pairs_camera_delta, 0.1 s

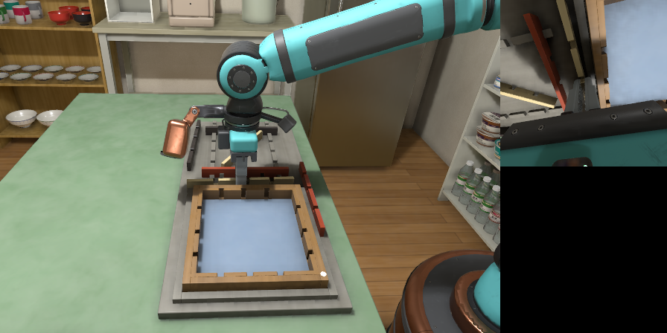R -19 24 751, -3 84 54, 10 54 -84, 7. Camera 1264, 4 -84 -53

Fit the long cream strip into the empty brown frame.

position x=+1 y=-20 z=-14 rotation rx=+0.0 ry=+0.2 rz=+0.1 grip=-7
